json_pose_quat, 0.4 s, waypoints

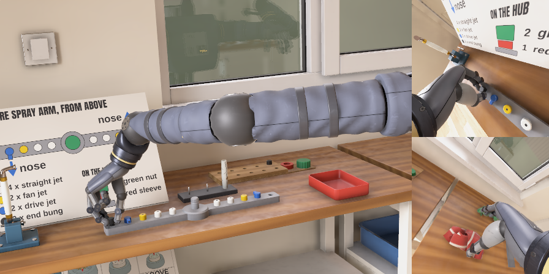R 559 -155 1052, 0 0 -100, 100 0 0, 96, tips 15 -12 123, 21 106 124, 4 106 125, -13 107 122, -28 104 102. L 430 782 834, -11 -9 -99, -30 -95 12, 10, tips 15 -35 124, 25 -61 126, 6 -58 125, -10 -43 56, -22 -42 51. Base. Camera -806 761 1314, 96 -16 -24, -18 -98 -6
{"right": {"position": [0.559, -0.155, 1.052], "rotation": [0.000, -0.707, -0.707, 0.000], "gripper": 0.096, "thumb": [0.015, -0.012, 0.123], "index": [0.021, 0.106, 0.124], "middle": [0.004, 0.106, 0.125], "ring": [-0.013, 0.107, 0.122], "little": [-0.028, 0.104, 0.102]}, "left": {"position": [0.430, 0.782, 0.834], "rotation": [0.053, 0.985, -0.154, -0.047], "gripper": 0.010, "thumb": [0.015, -0.035, 0.124], "index": [0.025, -0.061, 0.126], "middle": [0.006, -0.058, 0.125], "ring": [-0.010, -0.043, 0.056], "little": [-0.022, -0.042, 0.051]}, "base": [0.000, 0.000, 0.000]}

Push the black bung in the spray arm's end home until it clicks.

{"left": {"position": [0.430, 0.782, 0.838], "gripper": 0.020, "thumb": [0.014, -0.029, 0.124], "index": [0.024, -0.066, 0.126], "middle": [0.006, -0.064, 0.125], "ring": [-0.010, -0.042, 0.058], "little": [-0.021, -0.041, 0.052]}}
